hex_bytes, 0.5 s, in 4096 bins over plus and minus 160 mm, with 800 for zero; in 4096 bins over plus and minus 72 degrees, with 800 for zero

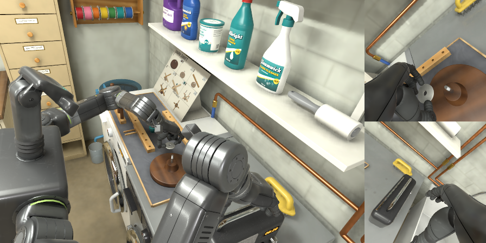R 150 429 309, 0 100 0, 90 0 44, 96, tips 15 -12 123, 21 106 124, 4 106 125, -13 107 122, -28 104 102. L 1 654 764, 0 100 0, -90 0 -43, 21, tips 17 -21 107, 17 -71 108, 6 -44 68, -10 -41 60, -21 -41 55. Base. Camera 762, 4 57 82, 100 -8 0

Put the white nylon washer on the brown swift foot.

8047FE7FE800800800000800800800800800800800800800800800800800800800993824845803808852D27800800800800800800800800800800800800800800800800800800
